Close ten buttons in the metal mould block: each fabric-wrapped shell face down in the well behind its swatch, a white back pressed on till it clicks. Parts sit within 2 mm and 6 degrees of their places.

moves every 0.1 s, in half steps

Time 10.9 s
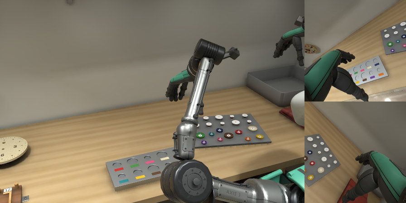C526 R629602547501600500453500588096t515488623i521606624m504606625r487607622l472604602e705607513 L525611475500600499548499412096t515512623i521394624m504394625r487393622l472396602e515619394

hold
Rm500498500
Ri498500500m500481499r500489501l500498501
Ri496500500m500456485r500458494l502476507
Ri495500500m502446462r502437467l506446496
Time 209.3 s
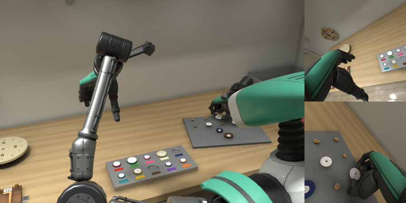C526 R573680574500600500438500578017t517524606i518568608m506543571r491540563l479539557e654634502 L466597443500600500557499418096t515512623i521394624m504394625r487393622l472396602e463613371

Rm500500497l500500498
Rm500500497r499501498l500500498
R500498500m500501498r499501498l500501498
R500494500
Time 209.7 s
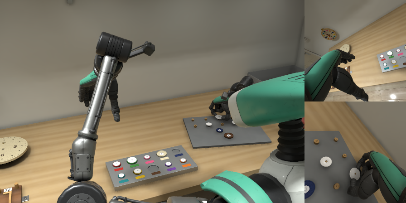C526 R573680574500600500438500578016t517525607i517568608m506544567r490541560l479540554e654634502 L466597443500600500557499418096t515512623i521394624m504394625r487393622l472396602e463613371

R500486500
R500480500
R499476497
R490474488500498500500
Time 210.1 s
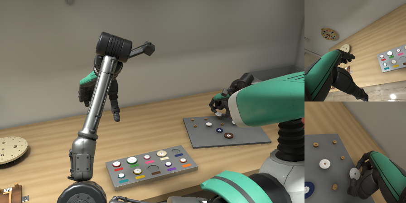C526 R573676574500600500438500578016t517525607i517568608m506544567r490541560l479540554e654633502 L466597443500600500557499418096t515512623i521394624m504394625r487393622l472396602e463613371

R475472476500496500500
R457474459500494500500
R444478443501494498500
R434484436501494498500e482490508
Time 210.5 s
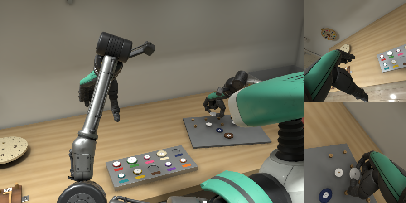C526 R563671564500600500435500576016t517525607i517568608m506544567r490541560l479540554e653632503 L466597443500600499557499418096t515512623i521394624m504394625r487393622l472396602e463613371

R430488430498492499500e475490510
R426490428498492499500
R426492428500492500500
R429496427500494500500
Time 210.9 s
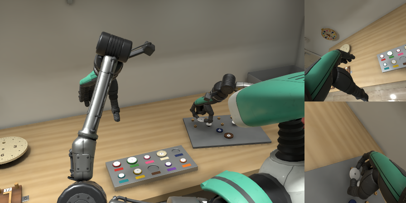C526 R547669549500600500430500572016t517525607i517568608m506544567r490541560l479540554e646630505 L466597443500600500557499418096t515512623i521394624m504394625r487393622l472396602e463613371

R427496426499494502500
R427498426499492502500
R427500426500492500500
R428502429498494499500
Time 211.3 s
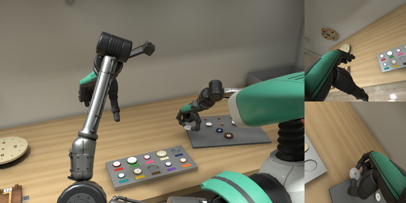C526 R534669535500600500427500569016t517525607i517568608m506544567r490541560l479540554e636631508 L466597443500600499557499418096t515512623i521394624m504394625r487393622l472396602e463613371

R426504428500492500500e438492507
R427506426500492500500
R429506427500494500500
R433510433500494500500
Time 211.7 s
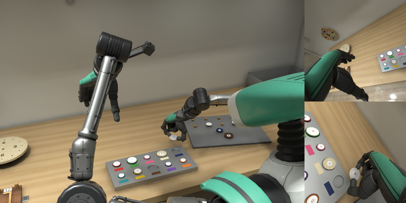C526 R516671517500600500424500564016t517525607i517568608m506544567r490541560l479540554e622630508 L466597443500600499557499418096t515512623i521394624m504394625r487393622l472396602e463613372

R439512439499492502500
R451514452499492502500
R462516463500494500500
R477516477500494500500
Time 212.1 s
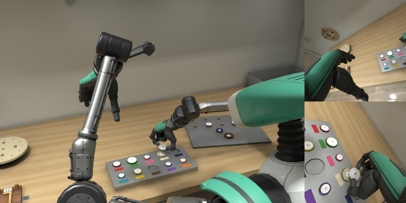C526 R506674507500600500420500560016t517525607i517568608m506544567r490541560l479540554e611631507 L466597443500600500557499418096t515512623i521394624m504394625r487393622l472396602e463613372

R490514488
R498508495
hold
hold
R500504500
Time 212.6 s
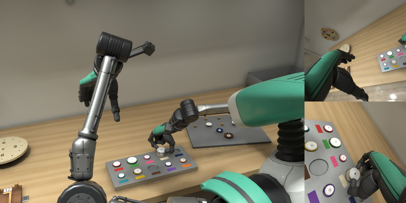C526 R505676506500600500420500559016t517525607i517568608m506544567r490541560l479540554e609632507 L466597443500600500557499418096t515512623i521394624m504394625r487393622l472396602e463613372

R501508498
R503508499
R502508501
R500508500
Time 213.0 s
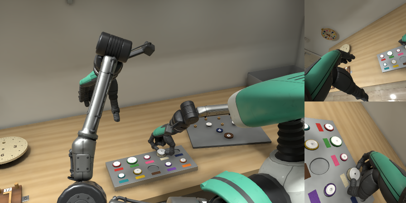C526 R506677506500600500420500559016t517525607i517568608m506544567r490541560l479540554e610633507 L466597443500600500557499418096t515512623i521394624m504394625r487393622l472396602e463613372

R500508500
hold
hold
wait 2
Rt499501499i500498500
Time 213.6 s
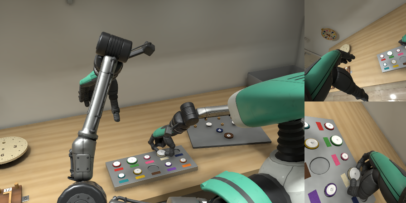C526 R505678506500600500420500560016t517525607i517567607m506544567r490541560l479540554e610633507 L466597443500600500557499418096t515512623i521394624m504394625r487393622l472396602e463613372

Rt499500500i500499500
Rt500499500i500501500
Rt500498500i500502500
Rt500497500i500503500
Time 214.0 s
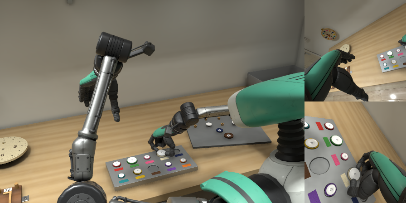C526 R506678506500600500420500560019t517523607i517569608m506544567r490541560l479540554e610633507 L466597443500600500557499418096t515512623i521394624m504394625r487393622l472396602e463613372

Rt500497500i500503500
hold
hold
R500496500t500502500i500498500m500499507r500499506l500499505
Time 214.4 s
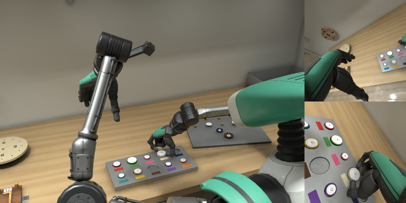C526 R506679506500600500420500560022t517521607i517572608m506544567r490541560l479540554e610633507 L466597443500600500557499418096t515512623i521394624m504394625r487393622l472396602e463613372

R500492500t500506499i501495499m500499506r500500505l500499504
R498490499t500505500i500496500m500500506r500500505l500499504
R500492500t500509500i500496500
R500494500i500496501
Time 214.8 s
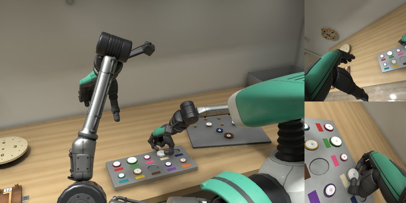C526 R505677506500600500420500560011t517529607i517566607m506544574r490540566l478539559e609632507 L466597443500600500557499418096t515512623i521394624m504394625r487393622l472396602e463613372

Rt500501500i500496500
R501504498t500499500i500496500
R501512498t501500500
R500518500t500502500i500499500
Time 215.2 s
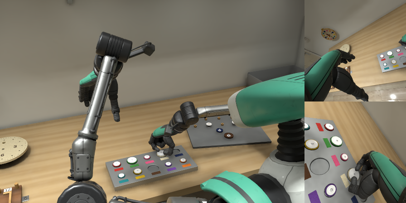C526 R505678506500600500420500560007t517530606i518562607m506544574r490540566l478539559e609633507 L466597443500600500557499418096t515512623i521394624m504394625r487393622l472396602e463613372

R502522501t501506497i501493497m500500498r500500499l501500499
R502532501t501512495i502488495m500500497r500500497l501500497
R502538501t501512495i502488495m500500497
R503542499t501508499i501494499m500500497r500500497l501501497
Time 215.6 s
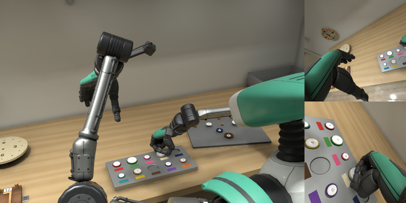C526 R505679506498600500420498559000t517539600i520552601m507544571r490540563l479539557e610634507 L467597442500600500557500418096t515512623i521394624m504394625r487393622l472396602e463613372

R502542501t501502503i499500504m500500497r500500497
R501544503t501497505i499503506m500500497l501501498
R501544503t500493506i498506507m500500497r500500497l500500498
Rr500501498l500501499
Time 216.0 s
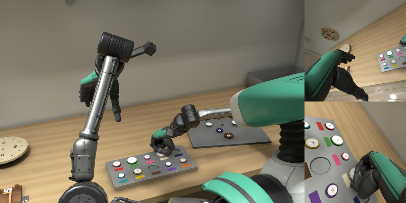C526 R505680506497600501420497559000t517538600i520551601m507544567r490540560l479540554e610634507 L467597442500600500557500418096t515512623i521394624m504394625r487393622l472396602e463613371

Ri498507507m500500501r500501501l500500501
Rm500500503r500500503l500499503
R502536501m500500502r500500502l500500502
R502524501t501493506i498510507m500500502r500500502l500500502
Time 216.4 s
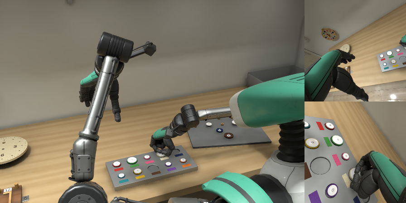C526 R505680506498600500420498559000t517538600i520552601m507544569r490541562l478540556e610634507 L467597442500600500557500418096t515512623i521394624m504394625r487393622l472396602e463613372

R502512501t500491506i497513507m500500502r500500502l501499503
R504498501i497513506m499501503
R504488501t500490505i497513506m500500502r500500502l500500502
R502480501t500485504i498517504m500500502r500500502l500500501
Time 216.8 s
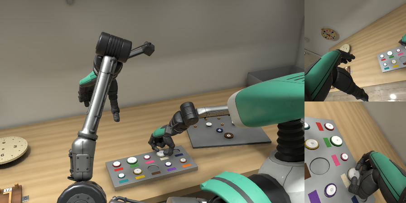C526 R505678506500600500420500559009t517530606i518564607m506544572r490541564l479539559e610633507 L466597443500600499557499418096t515512623i521394624m504394625r487393622l472396602e463613372

R509472503500504500500t498482503i497520501m500500502
R523468508500510500500t498490500i499510499m500500502
R544472518500518500500t499497499i500501499
R567478527500524500500
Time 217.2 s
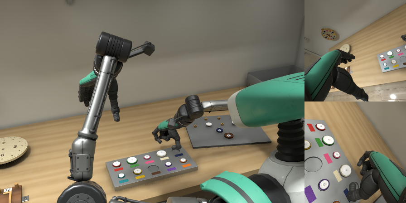C526 R512671509500600500426500567031t516516607i516579608m506544574r490541566l479539559e613630507 L466597443500600500557500418096t515512623i521394624m504394625r487393622l472396602e463613372

R585482535501530498500
R594488539501532498500
R598492540498530499500
R600496541498530499500
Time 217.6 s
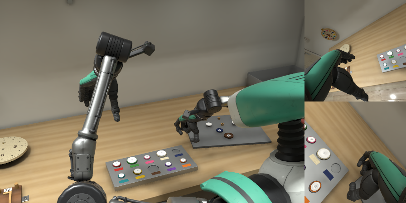C526 R532669518499600500443500582030t516516607i516578608m506544574r490541566l479539559e629629508 L466597443500600500557499418096t515512623i521394624m504394625r487393622l472396602e463613372

R602500541501532498500
R602504541501532498500
R600506541499530497500
R600510541499530497500
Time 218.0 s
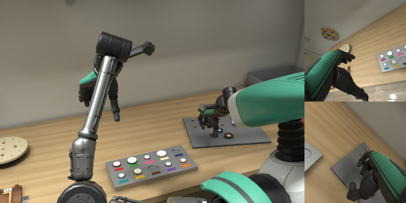C526 R554669527500600500463500593030t516516607i516578608m506544574r490541566l479539559e647629505 L466597443500600500557499418096t515512623i521394624m504394625r487393622l472396602e463613372

R596512539498530499500
R589516537500532500500
R574520531501532498500
R558524523501530498500
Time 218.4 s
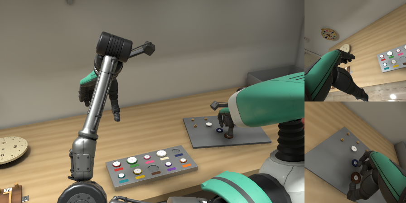C526 R572673534500600500486500599030t516516607i516578608m506544574r490541566l479539559e660631500 L466597443500600500557499418096t515512623i521394624m504394625r487393622l472396602e463613372

R539522516500528500500
R522520510500522500500
R509514503499514497500
R502506501
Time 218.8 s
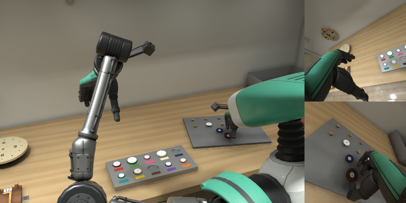C526 R576677536500600500500500600030t516516607i516578608m506544574r490541566l479539559e661632499 L466597443500600500557499418096t515512623i521394624m504394625r487393622l472396602e463613372

hold
hold
R500508500
R499516502e500496500
R499520502
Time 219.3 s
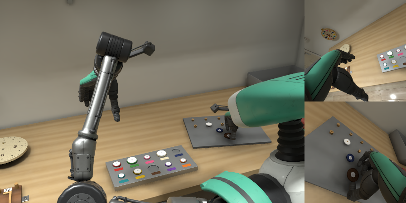C526 R576678536500600500500500600030t516516607i516578608m506544574r490541566l479539559e661632499 L466597443500600500557499418096t515512623i521394624m504394625r487393622l472396602e463613372

R500516500
R501516498
R500510500
R502506501
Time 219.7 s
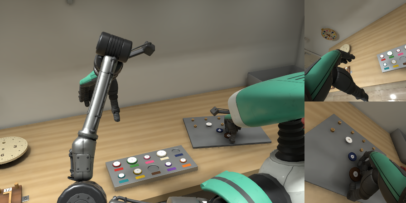C526 R576682536500600500500500600030t516516607i516577607m506544574r490541566l479539559e661632499 L466597443500600500557499418096t515512623i521394624m504394625r487393622l472396602e463613371

hold
R500506500t500501500
Rt500503499i500497500
Rt501505499i501495500
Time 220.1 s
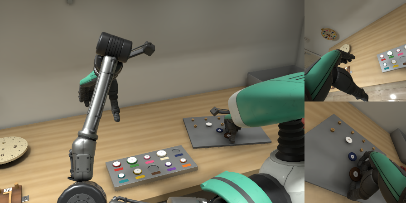C526 R576682536500600500500500600028t516517607i516577607m506544574r490541566l479539559e661632499 L466597443500600500557500418096t515512623i521394624m504394625r487393622l472396602e463613371

Rt501505500
Rt501504500i501496501
Ri500496501
Ri500496501
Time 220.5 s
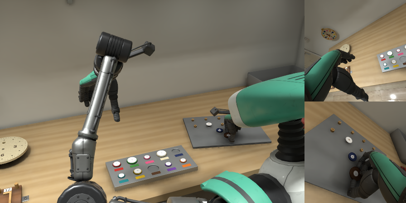C526 R576682537500600500500500600021t517522606i517572607m506544574r490541566l479539559e661632499 L466597443500600500557499418096t515512623i521394624m504394625r487393622l472396602e463613371

Rt500498500i500499500
Rt499500500i500499500m500500497r500500498l500501498
Rr500500497l500500497
Rt500502500i500497500m500500497
Rm500500497r500500497l501500498
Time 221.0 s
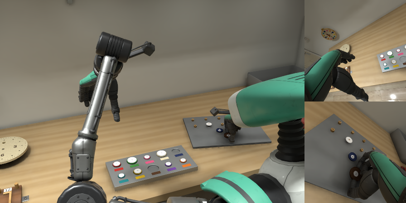C526 R576682536500600500500500600021t516522606i517571607m506544571r490541563l479539557e661632499 L466597443500600500557499418096t515512623i521394624m504394625r487393622l472396602e463613371

Rm500500497l501501498
Rm500500497r500501498
hold
R503498499
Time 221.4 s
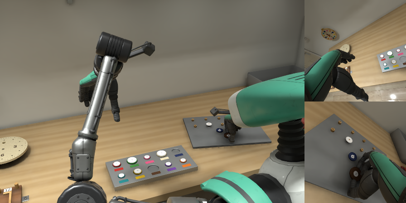C526 R576682536500600500500500600020t516522606i517571607m506544568r490541561l479540555e661632499 L466597443500600500557500418096t515512623i521394624m504394625r487393622l472396602e463613371

R503490499
R500482500t500503499i500497500r499500499l500500499
R498476499
R488472491500496500500
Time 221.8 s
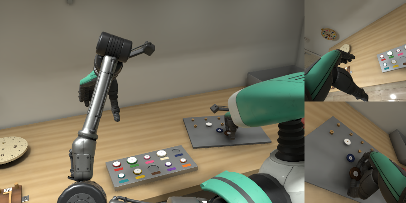C526 R576678536500600500500500600019t517523606i517570608m506544568r490541560l479540554e661631499 L466597443500600500557499418096t515512623i521394624m504394625r487393622l472396602e463613372

R475468482500488500500
R453470470500482500500
R436474460500478500500
R424480451500474500500
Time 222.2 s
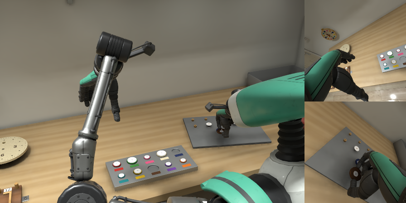C526 R567673530500600500488500599019t517523606i517570608m506544568r490541560l479540554e655630502 L466597443500600500557499418096t515512623i521394624m504394625r487393622l472396602e463613371

R417484446500474500500
R414488445499476502500
R414490445499476502500e429492519
R415494446500474500500e426490516
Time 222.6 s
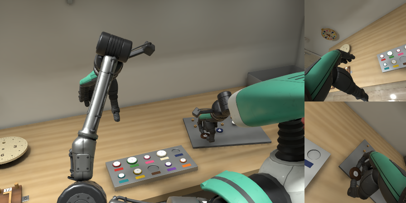C526 R546670517500600500467500595019t517523606i517570608m506544568r490541560l479540554e641629507 L466597443500600500557499418096t515512623i521394624m504394625r487393622l472396602e463613371

R415496446500474500500
R416498444499476502500
R414496445499476502500
R414500445499476502500
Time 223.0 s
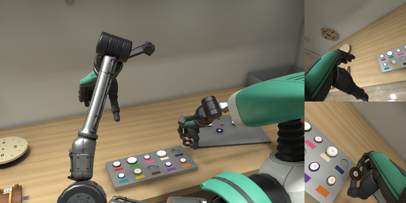C526 R528669505501600500450501587019t517523606i517570608m506544568r490541560l479540554e624628508 L466597443500600499557499418096t515512623i521394624m504394625r487393622l472396602e463613372

R416504444502476501500
R415506446502474501500
R415506446499474502500
R422510450499476502500
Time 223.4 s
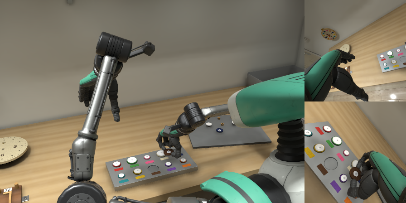C526 R509671493501600500435501576019t517523606i517570608m506544568r490541560l479540554e607629506 L466597443500600499557499418096t515512623i521394624m504394625r487393622l472396602e463613372

R430514453499476502500
R443516462499476502500
R457516472499476502500
R474516484499480502500
